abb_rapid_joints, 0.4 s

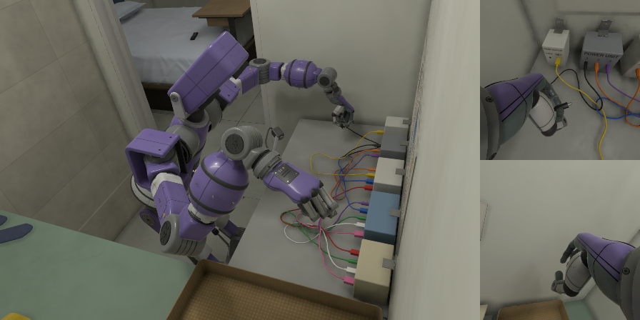R joints 114 51 -35 96 38 -97 45, 607 -368 446, 46 -6 -89, 78 -45 43, 10, tips 17 29 107, 18 65 108, 7 43 74, -10 41 66. L joints 78 82 -52 89 87 -65 49, 493 451 90, -10 -48 -87, -77 -52 37, 0, tips 18 -35 106, 18 -57 108, 7 -44 65, -10 -42 58. Torso joints 398. Base. Camera 724 -865 1015, -39 68 -62, 91 38 -15
T_ROB_R: MoveAbsJ [114.2,51.4,-35.2,95.6,38.1,-96.6,45.1], vmax, fine, tool0;
T_ROB_R: g_MoveTo 10.1;
T_ROB_R: Set_thumb [17.5,28.9,106.7];
T_ROB_R: Set_index [17.5,64.9,107.6];
T_ROB_R: Set_middle [6.6,43.3,74.4];
T_ROB_R: Set_ring [-10.3,40.6,65.7];
T_ROB_L: MoveAbsJ [78.1,81.9,-52.1,88.9,87.1,-64.7,48.7], vmax, fine, tool0;
T_ROB_L: g_MoveTo 0.4;
T_ROB_L: Set_thumb [17.9,-34.9,106.3];
T_ROB_L: Set_index [18.4,-56.8,108.4];
T_ROB_L: Set_middle [6.7,-43.9,64.8];
T_ROB_L: Set_ring [-9.9,-41.6,57.8];
Set_torso [397.9];
Set_base [0.0,0.0,0.0];

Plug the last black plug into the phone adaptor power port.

T_ROB_R: MoveAbsJ [114.2,51.4,-35.1,95.7,38.1,-96.5,45.2], vmax, fine, tool0;
T_ROB_R: g_MoveTo 10.3;
T_ROB_R: Set_thumb [17.4,28.1,106.3];
T_ROB_R: Set_index [17.4,65.5,108.1];
T_ROB_R: Set_middle [6.6,43.3,74.6];
T_ROB_R: Set_ring [-10.3,40.7,64.9];
T_ROB_L: MoveAbsJ [78.5,76.9,-49.4,86.7,78.5,-70.2,69.4], vmax, fine, tool0;
T_ROB_L: g_MoveTo 0.0;
T_ROB_L: Set_thumb [18.4,-38.7,104.8];
T_ROB_L: Set_index [18.9,-52.0,105.6];
T_ROB_L: Set_middle [6.7,-44.9,64.8];
T_ROB_L: Set_ring [-9.9,-42.1,57.4];
Set_torso [398.7];
